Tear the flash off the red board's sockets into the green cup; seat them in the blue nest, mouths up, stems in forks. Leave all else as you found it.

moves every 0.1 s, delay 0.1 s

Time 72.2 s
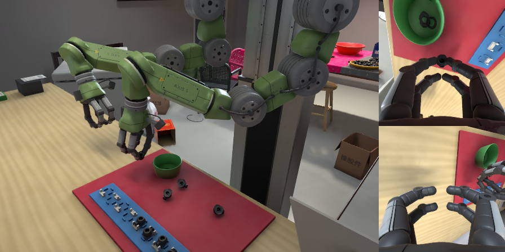C527 R431597447532590470563456436017t518483631i518516631m482517631r482484631e484552488 L463603416487599511468506405014t518515647i518484646m482492643r482508643e543568420

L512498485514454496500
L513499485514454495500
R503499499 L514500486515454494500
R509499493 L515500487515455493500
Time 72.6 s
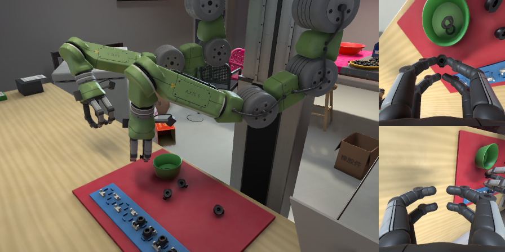C527 R431597447532590470563456436017t518483631i518516631m482517631r482484631e485552488 L467602411483596521535526410014t518515647i518484646m482492643r482508643e550567417

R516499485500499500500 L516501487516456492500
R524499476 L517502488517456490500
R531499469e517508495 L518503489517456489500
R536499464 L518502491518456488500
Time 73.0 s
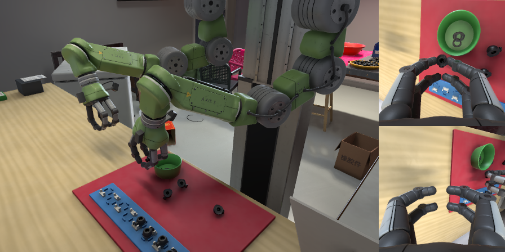C527 R438597439532590470564457437017t518483631i518516631m482517631r482484631e490555486 L473603406478593531584534458014t518515647i518484646m482492643r482508643e557565415

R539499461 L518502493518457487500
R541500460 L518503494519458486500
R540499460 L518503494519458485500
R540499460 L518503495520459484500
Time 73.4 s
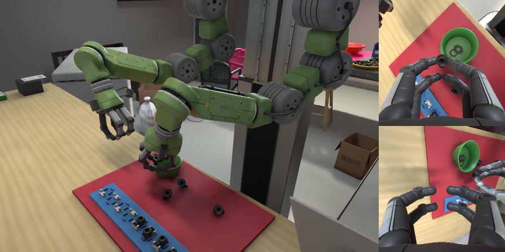C527 R455597423532590471564457436017t518483631i518516631m482517631r482484631e497561483 L481604403473588540595518525014t518515647i518484646m482492643r482508643e564563415

R539498461 L517501497520460483500
R536498464 L515500499521461482500
R531499469 L514500500521462481500
R525499476 L511500501518468483500
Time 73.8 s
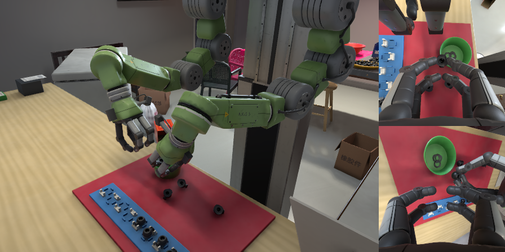C527 R470597407532590471564457436017t518483631i518516631m482517631r482484631e499565479 L487605402469582549565481574014t518515647i518484646m482492643r482508643e570559416

R518500482 L507499502514475486500
R513504490 L504499502508486492500
R508508497e504502503
R506509500
